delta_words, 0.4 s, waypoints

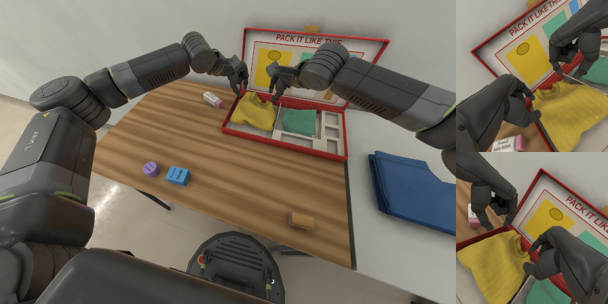R 145 343 473, -17 96 21, -5 -22 97, 13, tips 15 27 124, 15 66 126, 7 43 74, -10 41 66, -21 40 59. L 39 345 509, 25 97 6, -59 20 -78, 13, tips 15 -27 125, 15 -66 125, 6 -44 74, -10 -40 66, -22 -39 59. Base. Camera 456, -3 83 56, 100 4 0

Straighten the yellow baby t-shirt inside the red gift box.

R left 9 down 11 near 40 tipnear 6 ccw 7 tipright 7 open 4t501497500i500503500m500500500r500500499l500500500 L left 18 down 11 near 35 tipnear 1 cw 2 tipleft 9 open 4t500502500i499497500m500500500r500500500l500500500
